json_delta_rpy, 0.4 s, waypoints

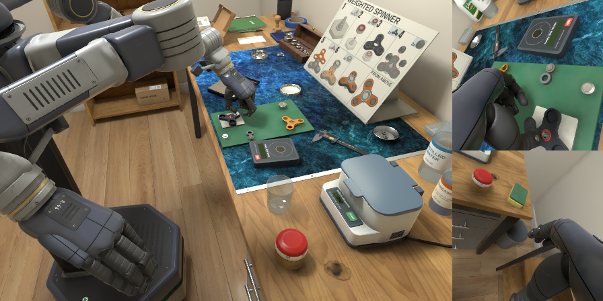R 267 -470 187, 0 0 -100, 94 -34 0, 96, tips 15 -12 123, 21 106 124, 4 106 125, -13 107 122, -28 104 102. L 517 89 38, 0 0 -100, -81 58 0, 9, tips 18 -30 106, 18 -64 108, 6 -44 74, -10 -41 66, -21 -39 59. Base. Camera 429 -732 594, 3 76 -65, 100 -9 -5

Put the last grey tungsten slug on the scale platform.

{"right": {"position": {"x": 0.0, "y": -0.5, "z": -0.2}}, "left": {"position": {"x": 19.1, "y": -82.9, "z": -1.2}, "rotation": {"roll": 0.1, "pitch": -0.1, "yaw": 28.3}, "thumb": {"thumb_x": 0.0, "thumb_y": 0.2, "thumb_z": 0.0}, "index": {"index_x": -0.1, "index_y": -0.3, "index_z": -0.7}, "middle": {"middle_x": -0.1, "middle_y": 0.0, "middle_z": 0.1}, "ring": {"ring_x": 0.0, "ring_y": 0.1, "ring_z": -0.3}, "little": {"little_x": 0.2, "little_y": 0.1, "little_z": 0.0}}, "base": {"forward": -0.1, "left": 0.2, "turn_left": 0.0}}
